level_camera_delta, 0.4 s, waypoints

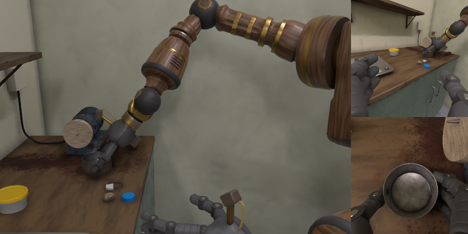R -228 417 961, -64 77 -5, -7 0 100, 78, tips 0 -46 145, 23 46 147, 0 49 147, -23 46 147. L -3 341 551, -74 -3 67, 67 0 74, 108, tips 0 64 145, 23 -62 146, 0 -62 146, -23 -62 146. Camera 1228, 0 28 96, 100 1 0

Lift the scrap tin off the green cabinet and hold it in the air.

R502498500500500500483t500524497i500487500m500485500r500487500 L500500500500500500499t500500499i500500500m500500500r500500500
